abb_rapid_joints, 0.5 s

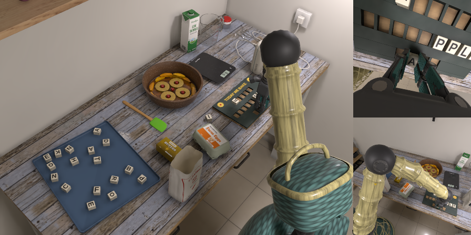R joints 153 14 -62 115 26 -44 -72, 379 -725 48, 0 0 -100, -17 -99 0, 23. Torso joints 481. Base. Camera 147 506 1217, 33 -59 -74, -85 -52 4
MoveAbsJ [153.2,13.9,-62.5,114.8,26.2,-43.7,-71.7], vmax, fine, tool0;
g_MoveTo 23.2;
Set_torso [480.6];
Set_base [0.0,0.0,0.0];

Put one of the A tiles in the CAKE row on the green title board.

MoveAbsJ [153.0,14.8,-62.0,115.1,26.3,-42.5,-71.9], vmax, fine, tool0;
g_MoveTo 0.1;
